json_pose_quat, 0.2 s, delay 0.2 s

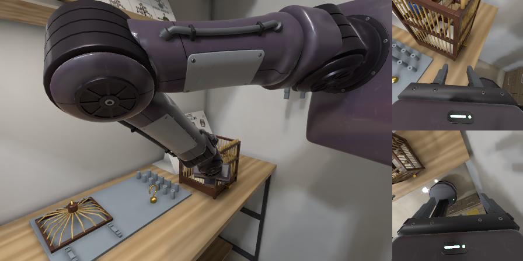R 439 -312 414, 0 0 -100, 0 -100 0, 110. L 375 167 137, 48 -52 -70, -72 -69 2, 46. Base. Camera -111 544 487, 83 -50 -27, -51 -86 4
{"right": {"position": [0.439, -0.312, 0.414], "rotation": [0.001, -1.000, 0.000, 0.001], "gripper": 0.110}, "left": {"position": [0.375, 0.167, 0.137], "rotation": [0.158, 0.850, -0.360, 0.352], "gripper": 0.046}, "base": [0.000, 0.000, 0.000]}

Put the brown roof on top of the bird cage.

{"left": {"position": [0.367, 0.269, 0.135], "rotation": [0.128, 0.888, -0.300, 0.324]}}
